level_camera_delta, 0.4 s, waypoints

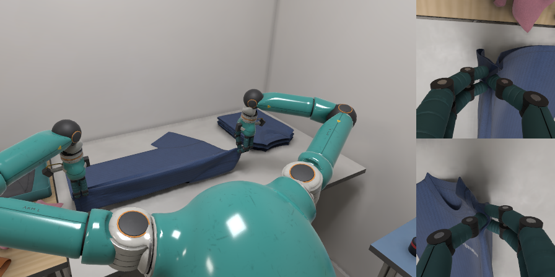R 150 608 1032, -10 98 18, 48 20 -86, 0, tips 0 -6 145, 12 6 146, -12 7 146. L -387 607 736, -8 98 16, -48 -18 86, 0, tips 0 10 145, 12 -4 146, -12 -4 146. Base. Camera 1531, 1 48 88, 100 -3 0

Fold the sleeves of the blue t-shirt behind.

R515527472495500498500t500529480i500476486m500477487 L516526472495500498500t500470480i500524486m500523486 B500500500
